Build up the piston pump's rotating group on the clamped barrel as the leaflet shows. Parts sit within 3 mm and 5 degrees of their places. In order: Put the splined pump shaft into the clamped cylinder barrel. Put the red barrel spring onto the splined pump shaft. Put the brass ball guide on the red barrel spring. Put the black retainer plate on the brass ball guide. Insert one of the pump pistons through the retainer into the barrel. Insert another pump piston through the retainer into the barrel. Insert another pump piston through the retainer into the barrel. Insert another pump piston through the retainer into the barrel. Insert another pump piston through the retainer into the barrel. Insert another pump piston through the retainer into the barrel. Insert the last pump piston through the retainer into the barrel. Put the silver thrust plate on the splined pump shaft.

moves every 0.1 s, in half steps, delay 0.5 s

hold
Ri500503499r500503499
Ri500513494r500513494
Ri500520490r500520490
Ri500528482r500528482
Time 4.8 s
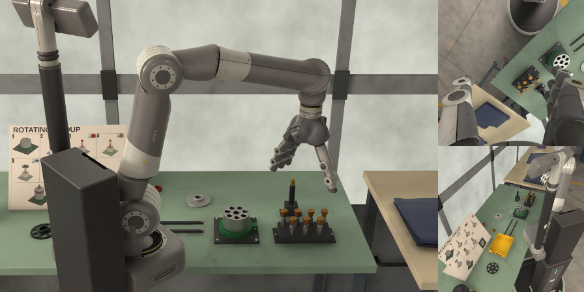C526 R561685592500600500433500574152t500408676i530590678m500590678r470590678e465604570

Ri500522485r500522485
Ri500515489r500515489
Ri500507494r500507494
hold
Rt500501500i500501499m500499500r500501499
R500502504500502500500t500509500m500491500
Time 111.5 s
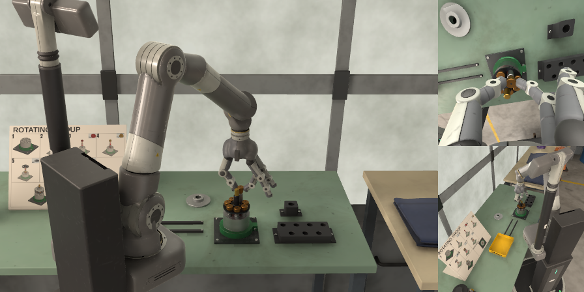C526 R519731653503600499598497479016t500480675i530605672m500519677r470598675e464607590

R500504500t500508497i500502499m500487495
R500502500t500500499i500501500m500499500
R500500500t500498500m500501500
R500496500t500497500m500502500
R500490500t500497500m500503500
R500482500t500497500i500501499r500502499
R502476499501500502500i500502499
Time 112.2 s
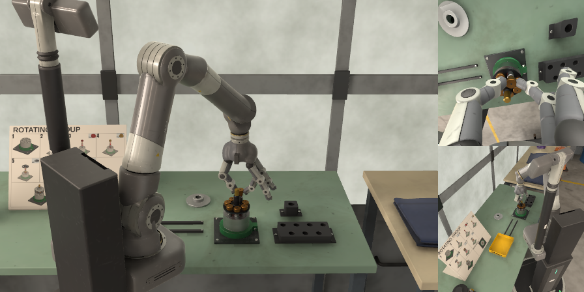C526 R519733653503600499598497479016t500480675i530605672m500519677r470598675e465607591

R502476499t500503501i500521484m500497501r500526482
R502480499500500504500t500503501
R502484499m500496500
R503490501499500503500t500505500m500494500r500508493
Rt500505500m500494500
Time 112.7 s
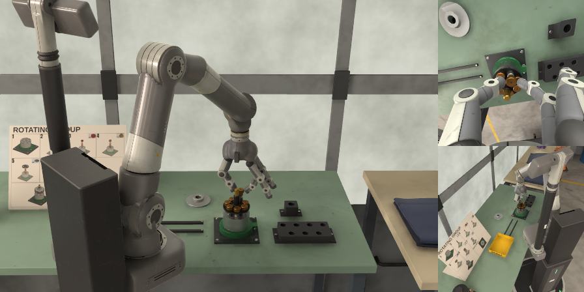C526 R519731653503600499598497479024t500476675i530604673m500523678r470598675e464607590

R500500500t500505500m500495500
R499502498t500505500m500494500
R499502498t500505500m500494500
R500504500t500505500m500494500
R500506500t500505500m500494500
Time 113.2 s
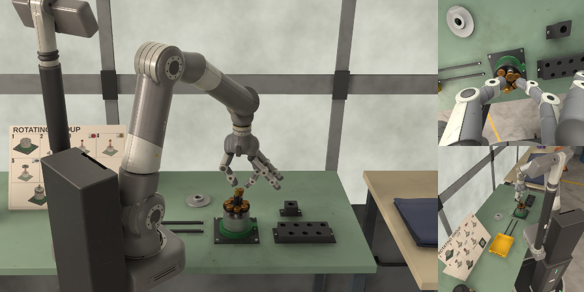C526 R519726653501600500598499479019t500478676i530624658m500520678r470623659e463606589

R500508500t500505500
R500514500t500502499m500496498
R500520500t500508497i500498502m500488494r500496504
R500528500t500504498i500492507m500493497r500493506
R499538498t500506498i500493506m500492498r500493506
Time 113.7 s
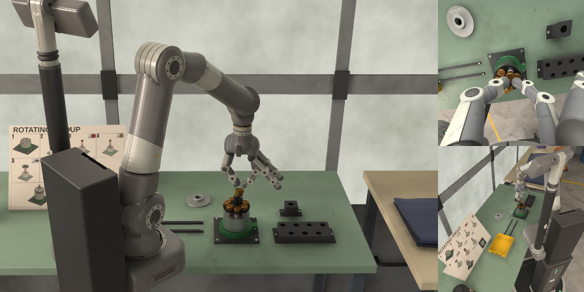C526 R519726653500600500598500479003t500485676i530625657m500512679r470625657e464606589

R500546500t500507497m500491497r500494504
R499546498t500508497m500490497r500495504
R497542499m500489496r500494504
R497536499t500509496i500500499m500488495r500494504
R497526499t500510496m500487495
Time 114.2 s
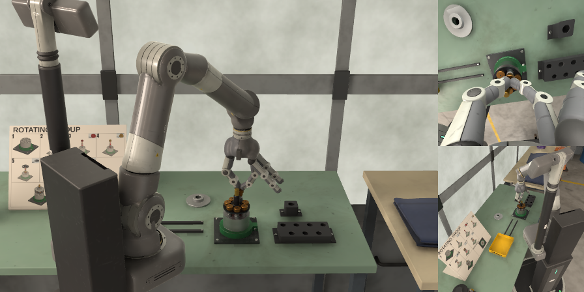C526 R519729653501600500598499479000t500488676i530623659m500506677r470622659e465607590

Rt500511496i500500499m500486495r500496503
Rt500512495i500502498m500485494r500496503
Ri500503498m500484493r500495503
R499518498i500505496
R499512498t500506497m500492496r500503498
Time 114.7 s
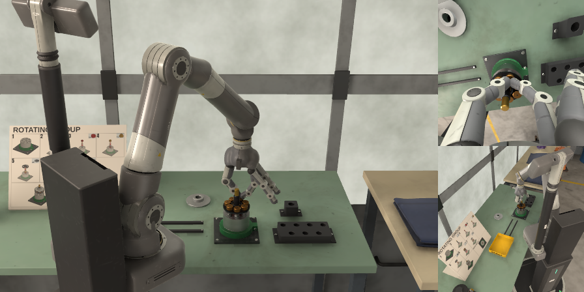C526 R520737653501600500598499479000t500488676i530615665m500506677r470612667e467608594

R499504498t500493499i500505496m500508500r500513491
R499490498t500484500i500514489m500519502r500518487
R500474500t500484501m500520502
R500472500t500487501r500508493
R500480500i500505496
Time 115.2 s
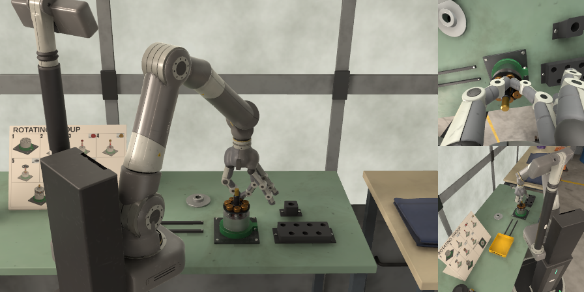C526 R520737653501600500598499479000t500488676i530611668m500506676r470606671e467608594

Ri500503497
Rt500499500
hold
R500500500
hold
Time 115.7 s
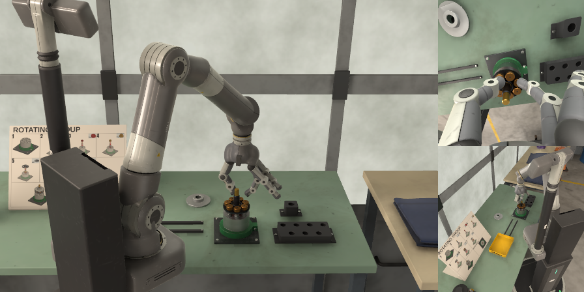C526 R519734653500600500598500479024t500475676i530621661m500523678r470623659e466608592

Rt500491504m500509503
Rt500470507m500530506
Rt500449503m500548503
Rt500446497m500549498
Rt500462494m500538494
hold
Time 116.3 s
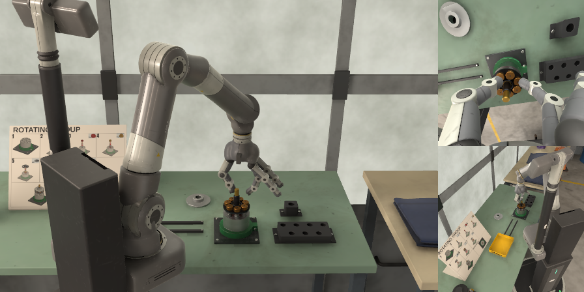C526 R519732653500600500598500479032t500471676i530624657m500527678r470624657e466607592

Rt500488496
hold
Rt500500499m500497500
R499500503t500511500m500489500
R498500508m500489500
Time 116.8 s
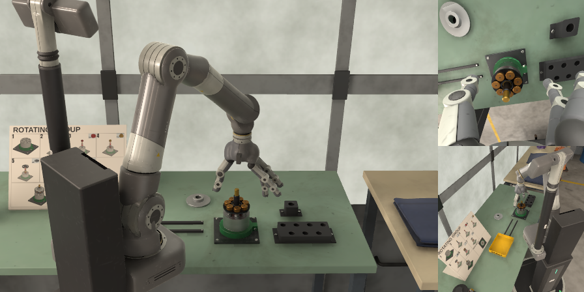C526 R519732653500600500598500479147t500415678i530625657m500585680r470624657e466607592

R496500517t500510499m500490499
R496500524t500508499m500490499
R495500534t500507499m500489499
R493500542t500507500m500488500
R490500548t500507500m500488500
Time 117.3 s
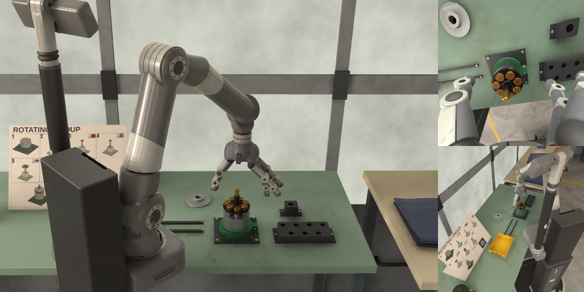C526 R519732653500600500598500479144t500415677i530625657m500583679r470624657e466607592

R489502551t500507500m500487500
R489502554t500508500m500488500
R484506554t500508499m500488500
R479508553t500509499m500495500
R475512551t500509500m500495500
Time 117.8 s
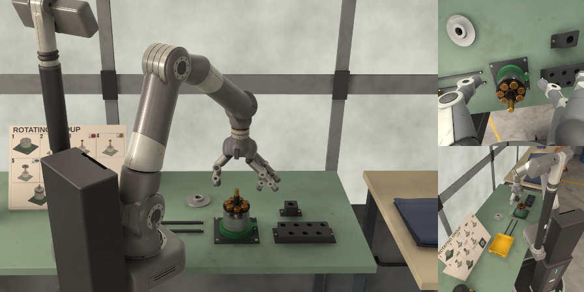C526 R518732661500600500598500479119t500425676i530625657m500568678r470624657e467609596

R470518547t500509500m500495500
R467522542t500510500
R463524535t500510500m500497500
R460526530t500499500m500497500
R458530523t500505500i500496503m500488498r500498502
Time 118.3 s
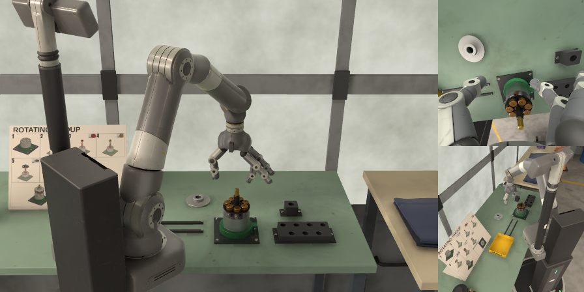C526 R514734675500600499598500479092t500436676i530625657m500551678r470624657e469613605

R456532520t500501500i500501500m500499500r500501500
R455532514t500508500i500498502m500492499r500498502e498508513
R455534511t500503500i500502498m500506501r500501500e498508513
R457534510t500505500i500500501m500498500r500499501e492508517
R455534511t500501500i500502499m500506501r500501499
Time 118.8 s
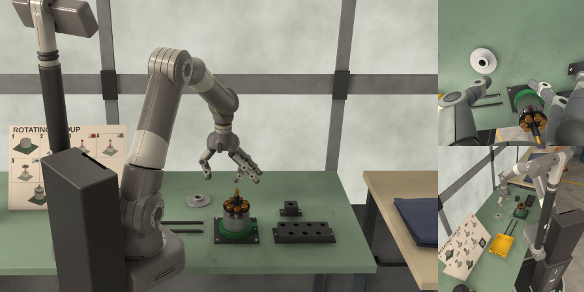C526 R504741687500600499598500479076t500446676i530624657m500546678r470624657e468616613

R460530511
R466524509
R474520507
R479516504i500501499
R486512504501502502500
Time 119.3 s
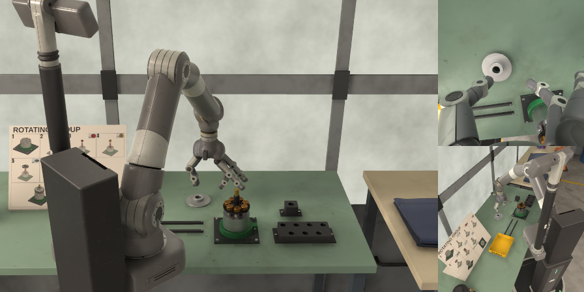C526 R491750691500600500598499479067t500452676i530624658m500542678r470624657e466619618

R492506502
hold
R497500499
hold
hold
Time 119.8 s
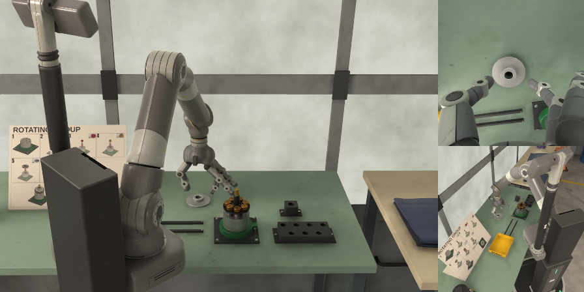C526 R483756693500600500598500479070t500452676i530623658m500545678r470624657e464621622

hold
R502502499t500506491m500493487
R500506500t500510486m500489482
R500512500t500511483m500490484
R500516500t500509490m500502500
R499518498t500502501i500500499m500498502r500498502
R499520498t500494505i500501498m500497498r500501500
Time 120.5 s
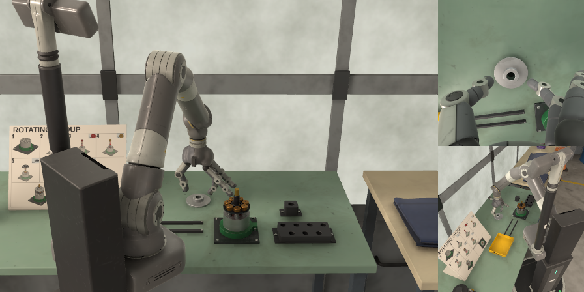C526 R482756694500600500598500478070t500452676i530623658m500545678r470624657e464621622

R500520500t500496500m500496495
R500520500t500501496m500498496
R500520500t500505495
R500520500t500503499i500504497m500493497r500499501
R500518500t500500499i500505495m500499500r500501499
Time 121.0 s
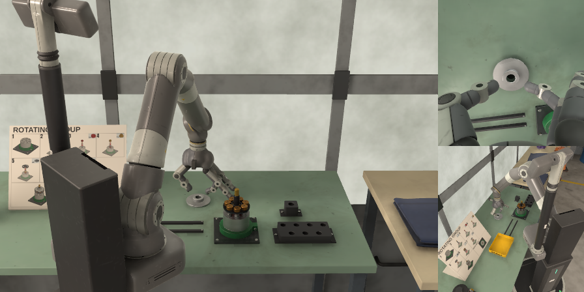C526 R482759694500600500598500478048t500465660i530623658m500536664r470624657e464623624

R500516500t500501500i500504496m500496499r500500499
R502512499t500504497i500499501m500493498r500497503
R500508500t500503498i500492506m500494498r500495505
Rt500500499i500502499m500504501r500505496
Rr500505496
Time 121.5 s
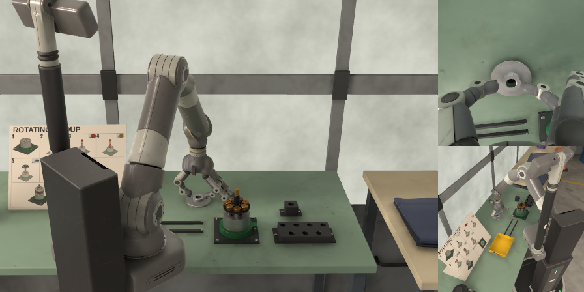C526 R482766694500600500598500479043t500465659i530620662m500531660r470624658e465625627

Rt500500501m500507503r500505496
Rm500503501
R502502499t500506500m500497501r500501499
R502504499t500507500m500495500
Rt500503500
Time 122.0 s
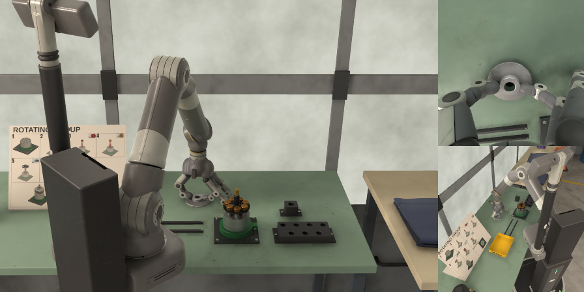C526 R482768694500600500598500478036t500467657i530619662m500526658r470620662e466627629

Rt500499500m500500501
Rt500503498i500499500m500494498r500500499
Rt500507497i500496503m500489496r500496503
R500506500t500510496i500493506m500485494r500493506
R500504500i500493505r500493506
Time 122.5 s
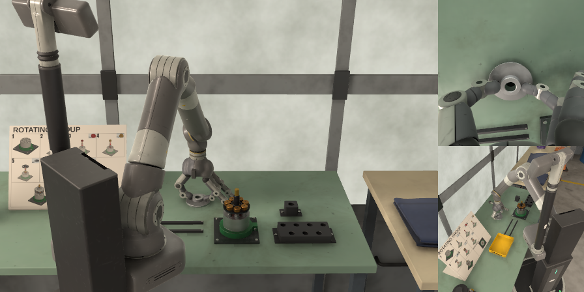C526 R482768694500600500598500479037t500469658i530623658m500529660r470623659e465627629

R500502500i500494504r500494504
Rt500509497i500495504m500486495r500495504
Ri500492505r500495503
Ri500492505r500493505
R499496498
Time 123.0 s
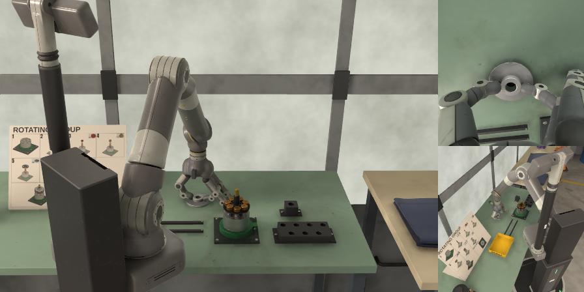C526 R482769694500600500598500478034t500470657i530615665m500527659r470615665e466627629

R497488499i500492505r500494504
R499474498i500492505m500485494r500498501
R506450491
R516430483r500499500
R523414472i500498501r500497502
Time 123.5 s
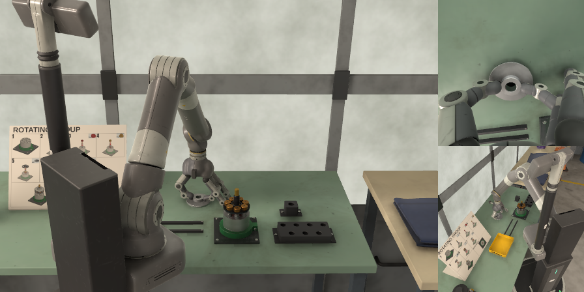C526 R483768694500600500598500478034t500470657i530610668m500527659r470611668e465627629

R528410462r500495503
R532410457
R531412455
R533414454
R534416453
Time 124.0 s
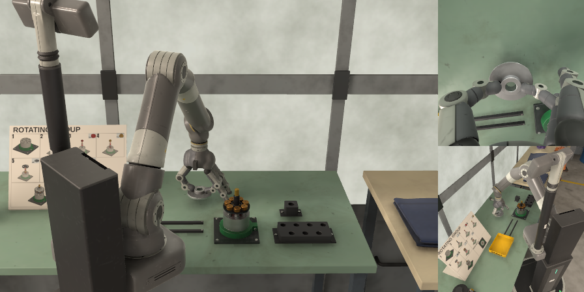C526 R484759692500600500598500478034t500470657i530602674m500527660r470607671e464622622

R539424445
R546436437
R553454430
R557470425
R558484419
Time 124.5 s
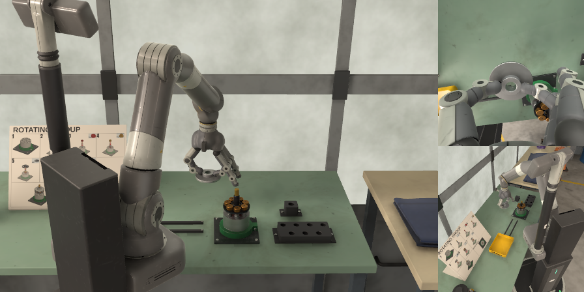C526 R492735680500600501598500478034t500470658i530600674m500527660r470602673e462611603

R557494420
R548502433
R536508452
R521514473
R509516488
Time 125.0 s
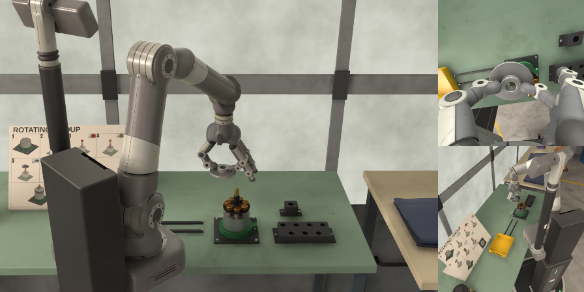C526 R506720660500600501598500479034t500470658i530600674m500527660r470602673e459605587

R502510496
R500502500
hold
hold
hold
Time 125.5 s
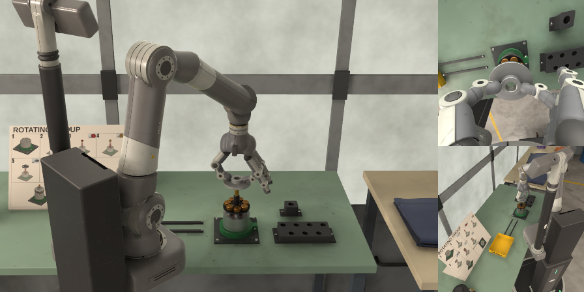C526 R516722647499600500598501479034t500470658i530600674m500527660r470602673e459604582

R499508498502500499500
R498520497503500498500
R498534497503500498500
R500544500
R500548500
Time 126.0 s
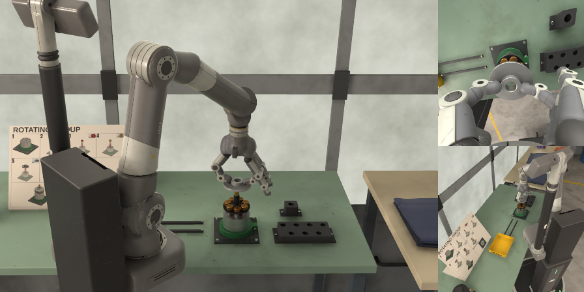C526 R516724646500600500598500478034t500470658i530600674m500527660r470602673e459604583

R500544500
R499534498
R499524498
R500510500
R500500500
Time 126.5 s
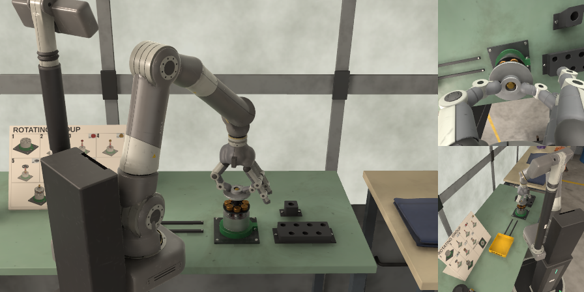C526 R516733646501600502598500479034t500470658i530600674m500527660r470602673e461605585

hold
hold
R500500500t500504499m500492497
R500502500t500500501m500499500
R500498500t500498500m500501500
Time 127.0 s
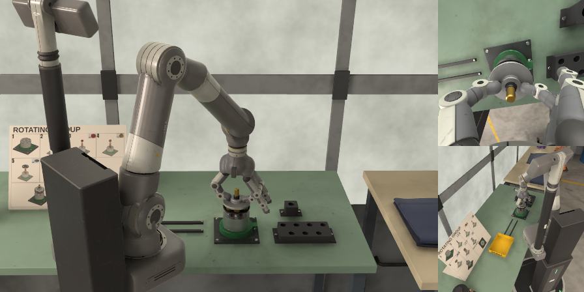C526 R516740646501600502598500479034t500470658i530600674m500527660r470602673e464606589

R500496500t500497500m500503500
R500486500t500496500m500503500
R500470500498500501500t500500499m500499499
R499446498497500502500t500495502i500508495m500507504r500507495
R498426497t500492510i500514491m500515517r500513491
R493412493t500477518i500519487m500518516r500518488
R487408487498500501500t500479515i500515489m500514510r500515489
R483412480i500511491m500511504r500510492
